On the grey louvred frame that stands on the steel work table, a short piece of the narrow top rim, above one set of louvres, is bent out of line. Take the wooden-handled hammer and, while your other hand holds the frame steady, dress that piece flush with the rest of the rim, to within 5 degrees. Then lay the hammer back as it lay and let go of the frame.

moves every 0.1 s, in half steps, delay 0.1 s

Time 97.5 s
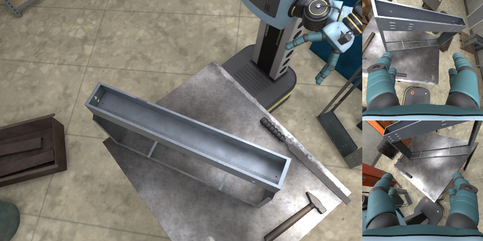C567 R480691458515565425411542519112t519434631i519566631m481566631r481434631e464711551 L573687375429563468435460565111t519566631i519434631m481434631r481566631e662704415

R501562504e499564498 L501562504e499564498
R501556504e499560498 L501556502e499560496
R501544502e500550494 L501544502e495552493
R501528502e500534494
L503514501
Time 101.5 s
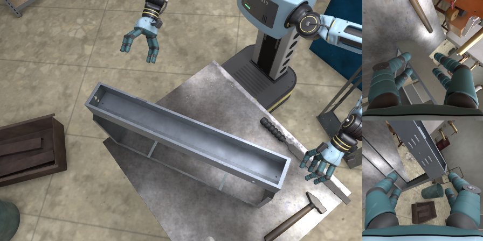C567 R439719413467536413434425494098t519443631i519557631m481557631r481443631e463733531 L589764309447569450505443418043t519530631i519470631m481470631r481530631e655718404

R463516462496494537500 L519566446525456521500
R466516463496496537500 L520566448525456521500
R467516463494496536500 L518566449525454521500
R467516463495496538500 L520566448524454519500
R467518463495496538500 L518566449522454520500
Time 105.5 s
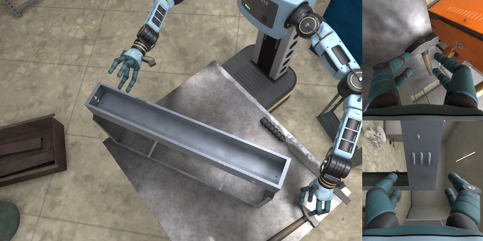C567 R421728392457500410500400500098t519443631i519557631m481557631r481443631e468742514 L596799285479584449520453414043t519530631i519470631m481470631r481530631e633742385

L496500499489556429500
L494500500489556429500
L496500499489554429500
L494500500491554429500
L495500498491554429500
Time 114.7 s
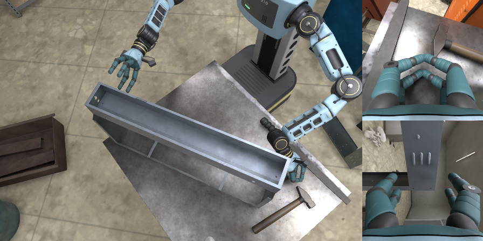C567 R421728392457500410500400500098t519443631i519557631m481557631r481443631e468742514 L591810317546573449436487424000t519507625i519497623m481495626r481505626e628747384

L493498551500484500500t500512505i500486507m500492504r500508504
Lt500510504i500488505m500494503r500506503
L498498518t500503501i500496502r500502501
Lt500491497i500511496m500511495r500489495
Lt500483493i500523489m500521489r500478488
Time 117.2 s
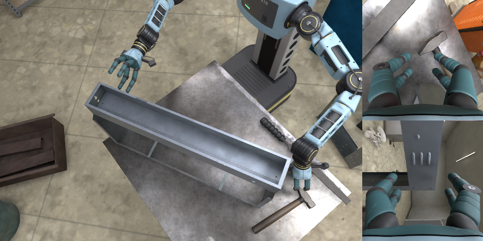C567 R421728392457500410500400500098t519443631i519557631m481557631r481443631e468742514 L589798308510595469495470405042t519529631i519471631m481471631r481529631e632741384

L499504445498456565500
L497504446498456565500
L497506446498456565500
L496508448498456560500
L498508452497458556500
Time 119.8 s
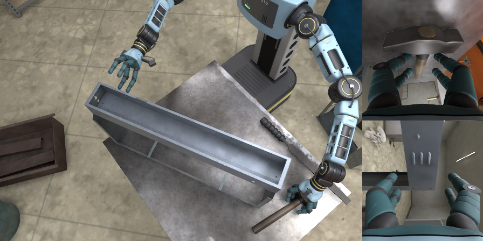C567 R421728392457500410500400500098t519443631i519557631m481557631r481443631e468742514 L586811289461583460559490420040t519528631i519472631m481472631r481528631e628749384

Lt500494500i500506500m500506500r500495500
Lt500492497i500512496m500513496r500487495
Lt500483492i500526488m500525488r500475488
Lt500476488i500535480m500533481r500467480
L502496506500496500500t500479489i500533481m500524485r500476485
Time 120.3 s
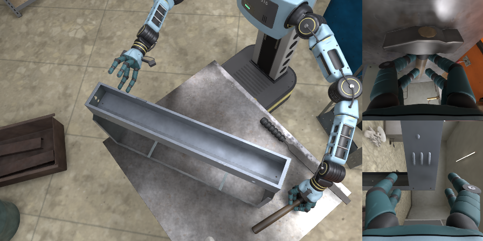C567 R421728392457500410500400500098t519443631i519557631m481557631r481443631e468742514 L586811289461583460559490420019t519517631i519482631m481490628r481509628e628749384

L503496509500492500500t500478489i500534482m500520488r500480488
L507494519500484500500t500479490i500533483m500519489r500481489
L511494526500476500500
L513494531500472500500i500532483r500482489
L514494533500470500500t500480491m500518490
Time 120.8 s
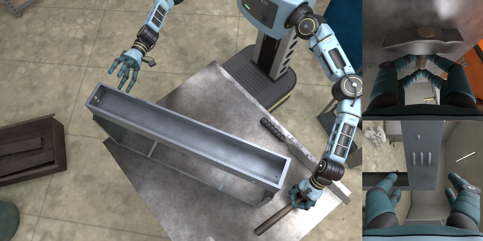C567 R421728392457500410500400500098t519443631i519557631m481557631r481443631e468742514 L587811291463583457565490424017t519516630i519482630m481494626r481505626e631747385

L515494535500470500500i500531484r500483490
L515496535500468500500m500517490
L515496537500468500500
L515496537500470500500
L513496536500478500500
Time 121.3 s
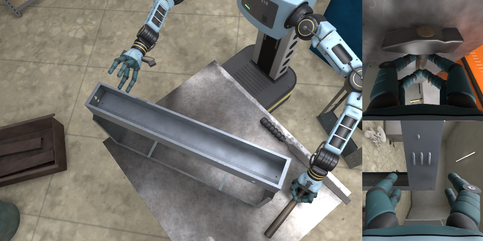C567 R421728392457500410500400500098t519443631i519557631m481557631r481443631e468742514 L590811296473583451579490439017t519516630i519482630m481494627r481505626e639739388

L510496535500486500500t500481492i500530485m500516491r500484491
L507496525
hold
hold
hold
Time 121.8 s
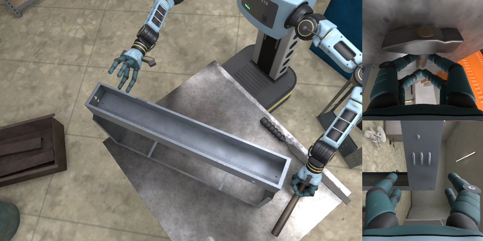C567 R421728392457500410500400500098t519443631i519557631m481557631r481443631e468742514 L592811301478583448584490447018t519516630i519482630m481494627r481505627e642735390

hold
L498496511
L494496519t499482493i500529486m500515492r500485492
L487496530
L484496538500498500500
L480496544
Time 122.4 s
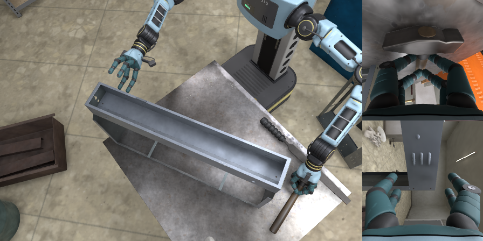C567 R421728392457500410500400500098t519443631i519557631m481557631r481443631e468742514 L591811304478583448584490447018t518517631i519482630m481494627r481505627e643734390

L478496546500498500500t500482492i501527487m500514492r500486492
L481496541500498500500t500483493i501526488m500513493r500487493
L484496533
L491496522i500525488r500488493
Lt500487495i500519492m500509495r500491495
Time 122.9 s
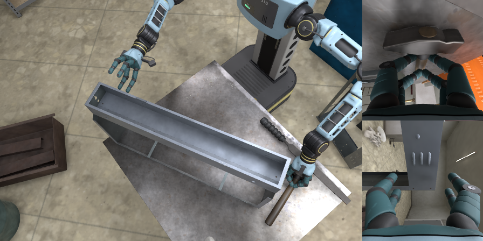C567 R421728392457500410500400500098t519443631i519557631m481557631r481443631e468742514 L588811311479583448585490449018t518517631i519482630m481494627r481505627e644731391

Lt500496499i500507498m500503499r500497499
Lt500501500i500499500m500499500r500501500
Lt500503500i500497500m500497500r500503500
Lt500505500i500495500m500495500r500505500
Lt500515500i500485500m500482503r500519503
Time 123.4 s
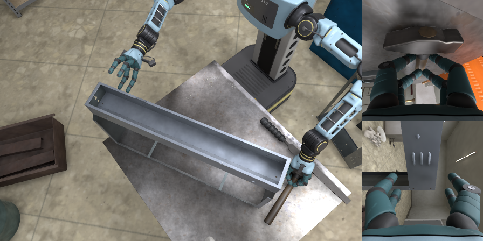C567 R421728392457500410500400500098t519443631i519557631m481557631r481443631e468742514 L587811312479583448585490449023t518519631i519480631m481492627r481507627e644730392

Lt500512500i500488500m500481503r500521503
Lt500508500i500493500m500483503r500518503
Lm500490501r500511501
Lm500494501
L501498502502500499500
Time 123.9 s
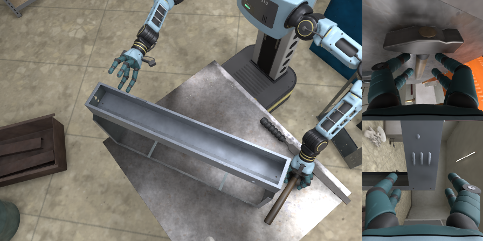C567 R421728392457500410500400500098t519443631i519557631m481557631r481443631e468742514 L587811312479583448585490449046t518532631i519469631m481472631r481529631e644730392

L500498500509500495500
L499496498518500491500
L497494499531500487500
L497492497539502484500
L496496499544502482500
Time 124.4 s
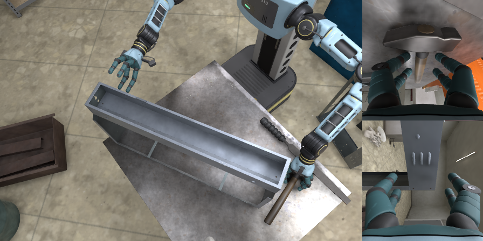C567 R421728392457500410500400500098t519443631i519557631m481557631r481443631e468742514 L587811311483588456585491448046t518532631i519469631m481470631r481530631e643732390

L496498499546504481500
L496502499548504480500e417568464
L496504499546502481500
L496504501544502482500
L497502503536502483500
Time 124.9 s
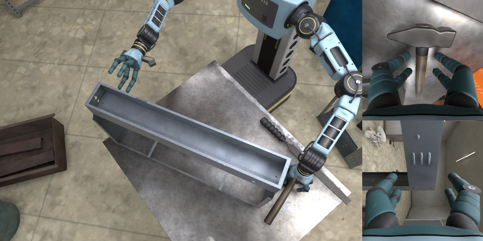C567 R421728392457500410500400500098t519443631i519557631m481557631r481443631e468742514 L587811311493599485583497444046t518532631i519469631m481469631r481530631e632744385

L498500505526502489500
hold
R501498504 L499498504507500495500
hold
hold
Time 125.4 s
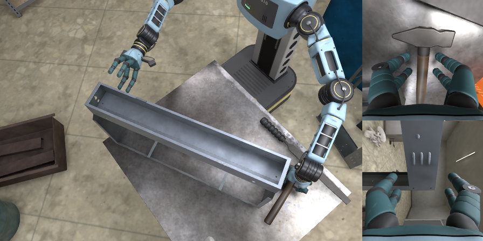C567 R421728392457500410500400500098t519443631i519557631m481557631r481443631e468742514 L587812311499600500582500443046t518532631i519469631m481469631r481530631e619748381

hold
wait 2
L503502503498504501500
L504506505498508501500
L506508504
L503506503500506500500
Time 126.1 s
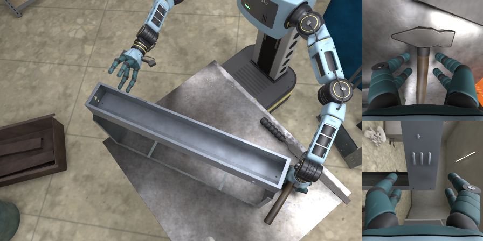C567 R421728392457500410500400500098t519443631i519557631m481557631r481443631e468742514 L587812311500600500582500442046t518532631i519469631m481469631r481530631e618749381

L501506504
L501506504
L501506504
L501504504
L501504502
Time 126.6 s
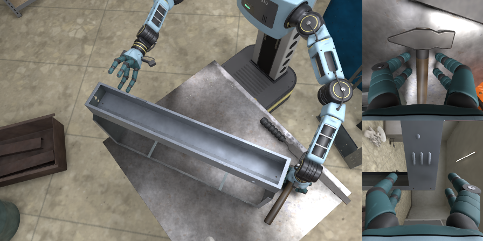C567 R421728392457500410500400500098t519443631i519557631m481557631r481443631e468742514 L587814311500600500580500440046t518532631i519469631m481469631r481530631e618749381

L499504503
L499506503
L501498502
L501498502t500499500m500499500
hold
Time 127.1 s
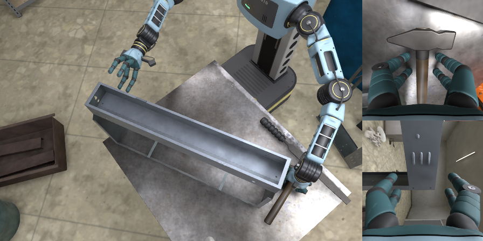C567 R421728393457500410500400500098t519443631i519557631m481557631r481443631e468742514 L587814311500600500580500440046t518532631i519469631m481470631r481530631e618749381

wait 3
Lt501500500
L499496504
L499494504
L499492504
Lt499500500
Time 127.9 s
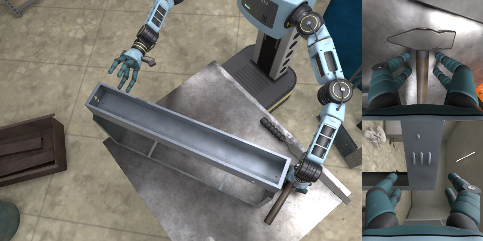C567 R421728392457500410500400500098t519443631i519557631m481557631r481443631e468742514 L587814311500600500580500440046t519531631i519469631m481469631r481530631e618749381

hold
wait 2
Lt500495500i500505500m500505500r500496500
hold
Lt500495500i500505500m500505500r500496500
Lt500495500i500505500m500505500r500496500
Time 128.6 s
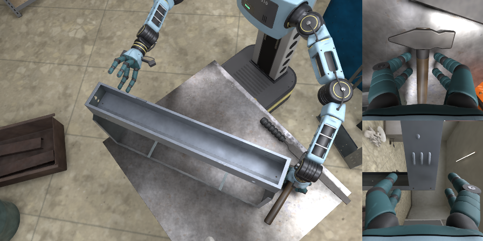C567 R421728392457500410500400500098t519443631i519557631m481557631r481443631e468742514 L587814311500600500580500440040t518528631i519472631m481472631r481528631e618749381

Lt500495500i500505500m500505500r500496500
L501498502t500495500i500505500m500505500r500496500
Lt500495500i500505500m500505500r500496500
Lt500495500i500505500m500505500r500496500
Lt500495500i500505500m500505500r500496501
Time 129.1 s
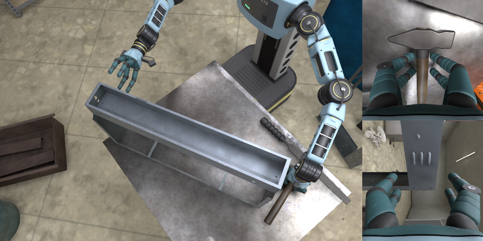C567 R421728392457500410500400500098t519443631i519557631m481557631r481443631e468742514 L587814311500600500580500440026t518521631i519478631m481478631r481523631e618749381

Lt500495500i500505500m500501500r500496501
Lt501500500i500501500r500496501
Lt500498499m500502499r500499499
Lt500487495i500518493m500520493r500483493
Lt500476489i500534482m500535482r500468483
Lt500470483i500543471m500543471r500459473
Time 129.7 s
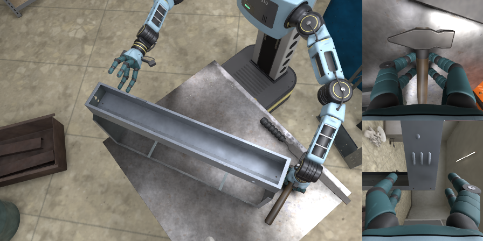C567 R421728392457500410500400500098t519443631i519557631m481557631r481443631e468742514 L587814311500600500580500440018t518517631i519482631m481482631r481518631e618749381

hold
Lm500541472
hold
L501492504t500472484
L501484504
L501468504
L501448504
L500430506499498504500
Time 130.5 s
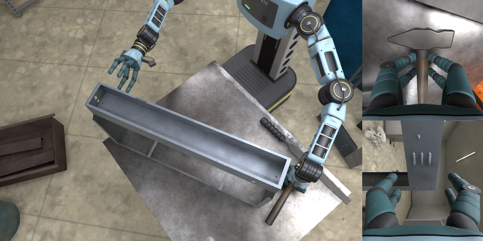C567 R421728392457500410500400500098t519443631i519557631m481557631r481443631e468742514 L587813311500600500580500440016t519516630i519483631m481483631r481517630e619749381

L501418508497496516500
L503410514498494529500
L505402519497492539500
L504392524495492546500
L505386530494492549500
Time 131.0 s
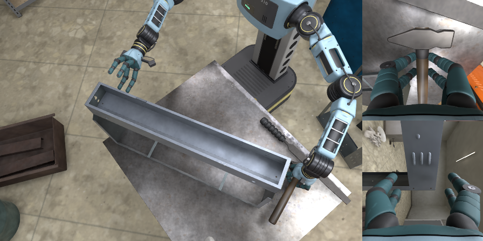C567 R421728392457500410500400500098t519443631i519557631m481557631r481443631e468742514 L587799312488599498581508442016t519516630i519483631m481483631r481517630e627743383

L503382533493490551500
L503382537493490551500
L503384537493490551500
L501386538493490551500
L499388539492488554500
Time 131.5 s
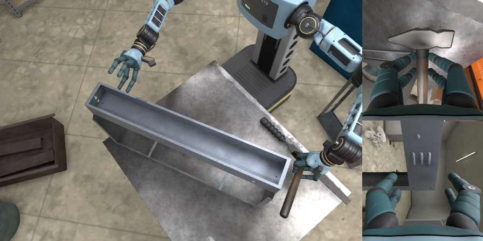C567 R421728392457500410500400500098t519443631i519557631m481557631r481443631e468742514 L587779317458590492578532446016t519516630i519483631m481483631r481517630e644729391

L497390539492488554500
L497394539492488554500
L495396540491488552500
L491396541491488552500e548496561
L486396543489488553500
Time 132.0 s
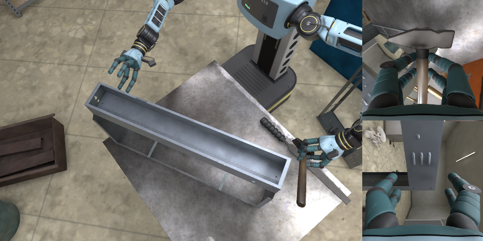C567 R421728392457500410500400500098t519443631i519557631m481557631r481443631e468742514 L585759324431570483567553449016t519516630i519483631m481483631r481517630e655719404

L480396545492488554500
L475398547492488554500
L468398546492490554500
L461398544492490554500
R498498501 L452400543491490552500
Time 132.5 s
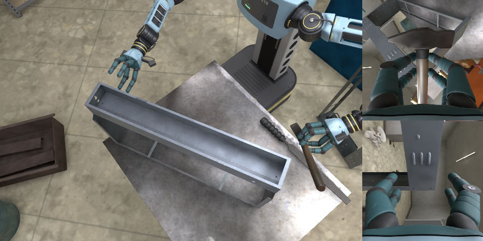C567 R421728392457500410500400500098t519443631i519557631m481557631r481443631e468742514 L581739332413542473550570449016t519516630i519483631m481483631r481517630e663721415

R496498495 L442402540494490553500
R492498484 L428404537494490553500
R487498471 L412406534496490553500
R484500461 L398412530496490553500
R482500456 L382416527499490549500
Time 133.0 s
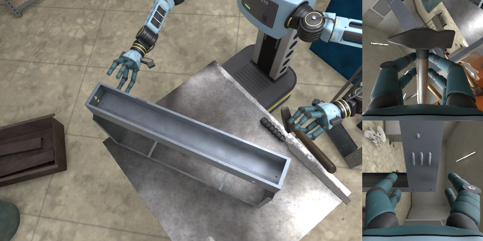C567 R420728390457500410500400500098t519443631i519557631m481557631r481443631e469741511 L569721338407509465527581448016t519516630i519483631m481483631r481517630e666726418

R483500459 L373422526500488547500
R484496467500500500500 L365428527502488542500
R487492481t500512500i500488500m500488500r500512500 L359436527505486538500
L356442531506486534500
Rt500511500i500489500m500489500r500511500 L352448532509484531500
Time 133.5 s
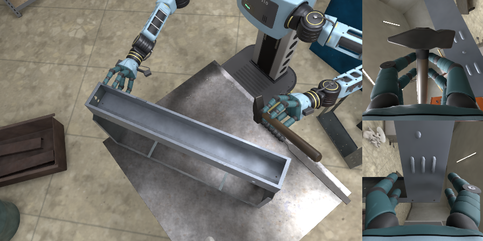C567 R417728382458500409500400500094t519445631i519555631m481555631r481445631e474733500 L545706342411481458506586449016t519516630i519483631m481483631r481517630e658731405

Rt500502500i500496500m500496500r500504500 L351452535512484528500
Rt500513499i500480499m500480499r500520499 L349458535514482522500
Rt500526497i500462494m500462494r500539494 L348464538518480519500
Rt500534494i500451487m500451487r500550487 L347470540519476517500
Rt500531495i500455489m500455489r500546489 L345476543522474513500
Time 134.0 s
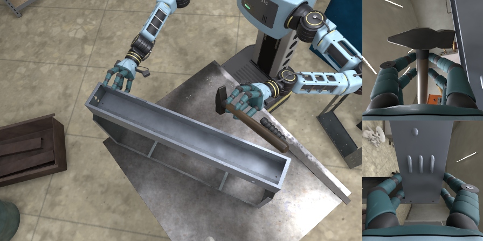C567 R416728381457500410500400500073t519456631i519544631m481544631r481455631e476731499 L517697346421470446496590456016t519516630i519483631m481483631r481517630e634733385

Rt500527496i500460491m500460491r500541491 L344482545524470513500
Rt500524497i500464493m500464493r500536493 L343486548525468510500
Rt500521498i500467495m500467495r500533495 L344492552524466508500e273490520
Rt500520499i500469496m500469496r500531496 L344498556524466506500t500472485m501541472r501460473e279480548
Rt500519499i500471496m500471496r500530496 L351504560523466505500e292474573
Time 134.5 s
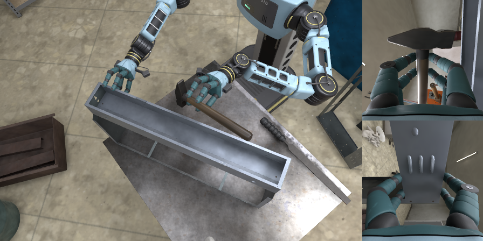C567 R416728381457500410500400500072t519456631i519544631m481544631r481456631e476731499 L488694352436474428496595469016t519516630i519483631m481483631r481517630e595733378

Rr500529496 L358508562523468505500e308470593
L376512557520470503500
L396514552518474502500
L426516542513480502500
L457510528
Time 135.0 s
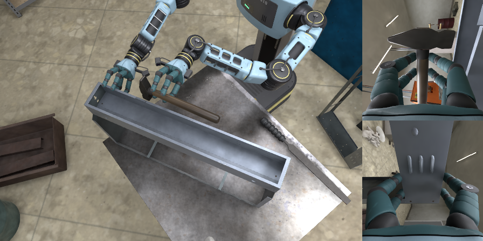C567 R415728381457500410500400500072t519456631i519544631m481544631r481456631e475731499 L463697361453485413499599483016t519516630i519483631m481483631r481517630e560728394

hold
hold
hold
hold
hold
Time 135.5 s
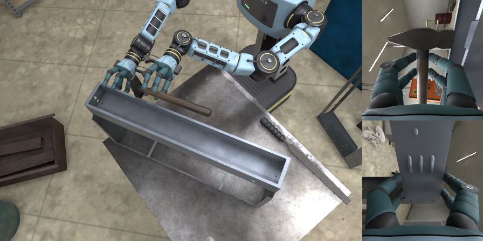C567 R415728381457500410500400500072t519456631i519544631m481544631r481456631e475731499 L457698364458488410500599487016t519516630i519483631m481483631r481517630e553727401

hold
hold
hold
L505496502
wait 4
R506502506 L510438505514504521500
R506504506 L512416504522506530500
L495530498508502504500e495514504
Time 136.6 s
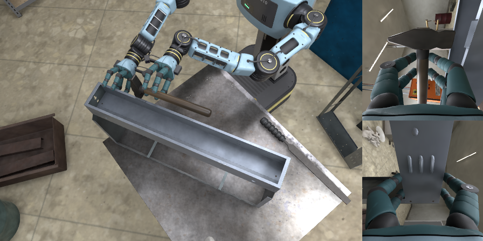C567 R415728381457500410500400500072t519456631i519544631m481544631r481456631e475731499 L457698364458488410499599487016t519516630i519483631m481483631r481517630e553727401

L476660492490496467500e497566499
L487582494495498485500e499534496
L511428502509502520500e494470513
L508466504505502509500t499476487i501543470m501542471r501460473e497486503
L491584499490498478500t499473486i501541471m501541472r501460473e499534498
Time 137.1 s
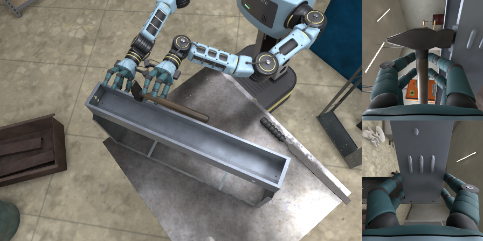C567 R416728381457500410500400500072t519456631i519545631m481545631r481456631e475732499 L456703363458491410498600491016t519516630i519483631m481483631r481517630e552729401

Rt500518499i500471497m500471497r500527497 L496542501496498489500e500520500
L514414503510502522500e496462512
L506466504505502509500t500476488i501544470m501542471r501460473e497484503
L491580499490498478500t501472486i501541471m501541471r501460473e499532498
Ri500469496m500470496 L498540501496500489500e501522497
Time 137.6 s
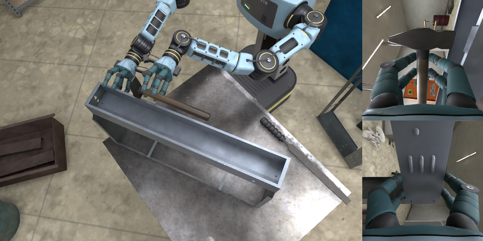C567 R416728381457500410500400500072t519457631i519545631m481545631r481457631e475732499 L457697363458491410493600493016t518516630i519483630m481483631r481517630e552726402

Rm500469496r500528497 L515412505510502522500e497468514
L506466504505502509500t499476488i501544470m501542471r501460473e497484503
L491580499490498478500t500473486i501541471m501541472
L498542501496498489500
L514414503510502522500e497468514
